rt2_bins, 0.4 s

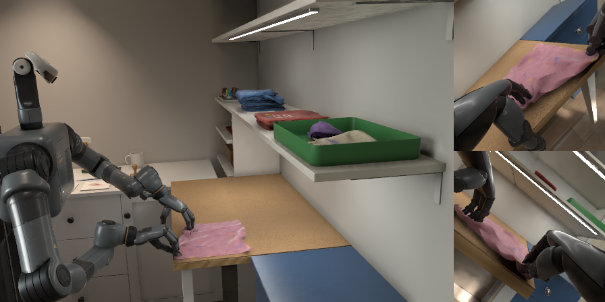R 442 -57 859, 61 0 -79, 79 -1 61, 0, tips 15 43 123, 24 50 125, 6 48 124, -13 48 121. L 464 132 850, -4 2 -100, -97 22 5, 79, tips 16 1 124, 28 -95 125, 6 -94 125, -17 -95 121. Base. Camera 398 -1322 1463, 18 96 -22, 98 -19 -4

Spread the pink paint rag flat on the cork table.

0 128 128 128 128 128 128 255 128 128 128 128 128 128 128 128 128 128 128 128 126 129 128 128 128 128 45 128 128 128 128 128 128 128 126 128 128 128 128 128 128 128
